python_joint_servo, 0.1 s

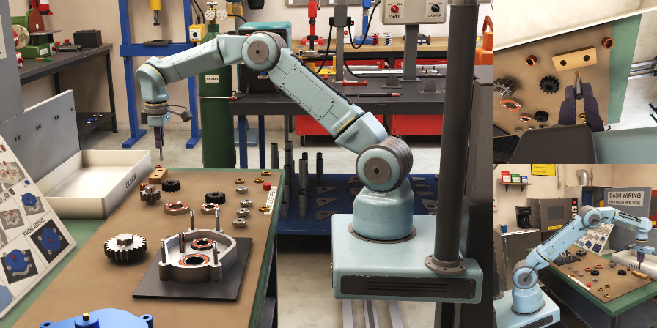R joints 22 45 11 64 -33 84 -36, 668 -184 119, 1 -1 -100, 1 -100 1, 11. Torso joints 468. Base. Camera 208 1418 563, 13 -95 -30, -99 -12 -3
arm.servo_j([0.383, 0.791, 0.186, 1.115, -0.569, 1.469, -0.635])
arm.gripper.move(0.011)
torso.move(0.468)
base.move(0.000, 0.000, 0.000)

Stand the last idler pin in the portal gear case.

arm.servo_j([0.356, 0.703, 0.223, 1.273, -0.556, 1.391, -0.526])
arm.gripper.move(0.000)
